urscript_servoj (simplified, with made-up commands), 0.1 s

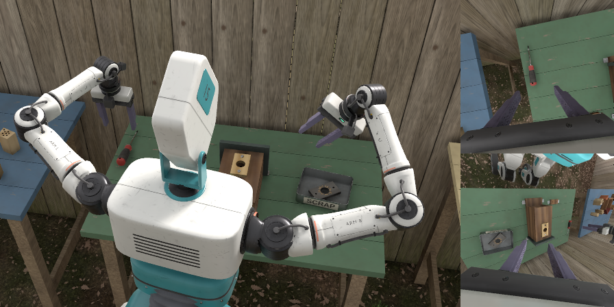R joints 110 67 -76 97 -56 91 48, 444 -248 392, 18 54 -82, 6 83 56, 56. L joints 111 64 -106 87 -85 87 28, 513 423 211, 13 2 -99, 10 -100 -1, 90. Torso joints 330. Base. Camera -804 -384 1489, 69 21 -69, 30 -95 0
right: servoj([1.9239, 1.1720, -1.3308, 1.7015, -0.9837, 1.5960, 0.8327])
right: rq_move(143)
left: servoj([1.9434, 1.1155, -1.8548, 1.5165, -1.4794, 1.5196, 0.4804])
left: rq_move(77)
set_torso([0.330])
set_base([0.000, 0.000, 0.0000])

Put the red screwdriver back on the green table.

right: servoj([1.9246, 1.1720, -1.3307, 1.7023, -0.9844, 1.5959, 0.8336])
left: servoj([1.9507, 1.1196, -1.8494, 1.5244, -1.4714, 1.5375, 0.4841])
set_base([0.000, 0.000, -0.0003])
